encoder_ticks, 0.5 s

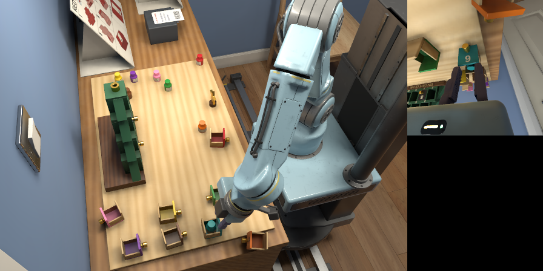R joints -32 19 16 118 -47 42 68, 417 289 874, 34 -3 -94, 6 100 -1, 26. Torso joints 380. Camera 552 618 1678, -16 -59 -79, -97 25 0
1684,2264,2231,3395,1508,2526,2819,26,380

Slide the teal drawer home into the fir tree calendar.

1564,2247,2152,3467,1327,2480,3083,26,380
